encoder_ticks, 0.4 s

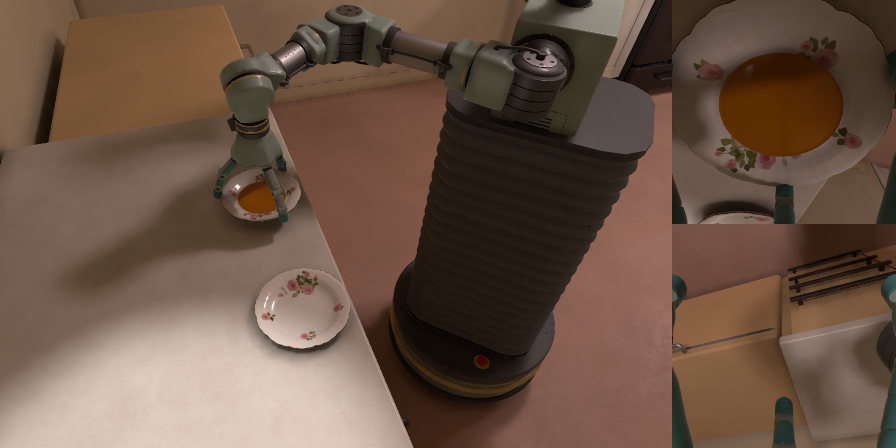R joints 123 4 -83 70 -113 138 110, 452 31 1236, 0 0 -100, 0 100 0, 142, tips 0 -82 147, 71 41 147, -71 41 147. L joints 93 -7 90 92 -57 -110 42, 465 480 953, 0 0 -100, 2 -100 0, 142, tips 0 82 145, 76 -43 143, -75 -43 143. Torso joints 347. Camera 15 1051 1586, 31 -63 -71, -89 -45 1
3451,2091,1098,2845,761,3621,3304,142,0,-82,147,71,41,147,-71,41,147,3103,1973,3070,3092,1400,797,2522,142,0,82,145,76,-43,143,-75,-43,143,347

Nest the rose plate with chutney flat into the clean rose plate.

3451,2090,1098,2845,761,3620,3304,142,0,-82,147,71,41,147,-71,41,147,3116,2087,3038,3145,1401,764,2397,141,0,76,148,63,-37,148,-63,-36,148,347
